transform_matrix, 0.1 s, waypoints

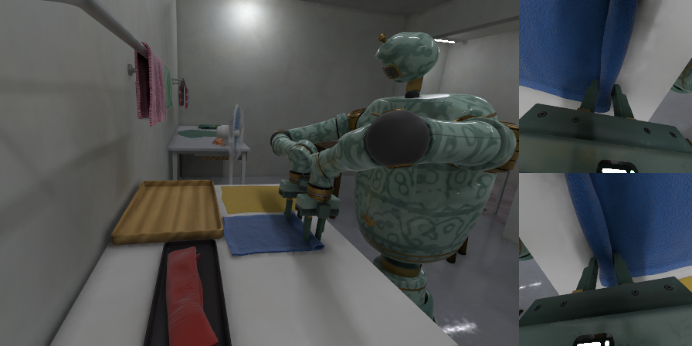R 378 -79 18, 5 1 -100, 100 1 5, 29. L 371 54 19, 5 -1 -100, -100 -1 -5, 26. Base. Camera 693 702 386, -23 -94 -26, -97 22 6
right matrix: -0.009 0.999 0.054 0.378 1.000 0.009 0.011 -0.079 0.011 0.054 -0.999 0.018; gripper: 0.029
left matrix: 0.010 -0.999 0.050 0.371 -1.000 -0.011 -0.014 0.054 0.014 -0.050 -0.999 0.019; gripper: 0.026
base: 0.000 0.000 0.000

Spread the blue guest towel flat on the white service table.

right matrix: -0.009 0.998 0.066 0.378 1.000 0.008 0.013 -0.080 0.012 0.066 -0.998 0.018; gripper: 0.023
left matrix: 0.011 -0.998 0.059 0.371 -1.000 -0.011 -0.013 0.053 0.013 -0.059 -0.998 0.019; gripper: 0.020
